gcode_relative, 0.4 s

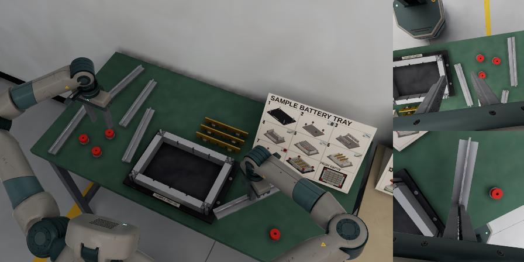R 560 -195 135, 0 0 -100, -62 -78 0, 4. L 505 383 327, 0 0 -100, 0 100 0, 60. Base. Camera -84 -341 1455, 51 28 -81, 45 -89 -3

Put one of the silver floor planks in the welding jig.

T1 G91 G1 X-15.6 Y101.3 Z5.9 A0.3 B0.1 C-17.1 S0.0
T2 G91 G1 X0.0 Y0.4 Z-0.1
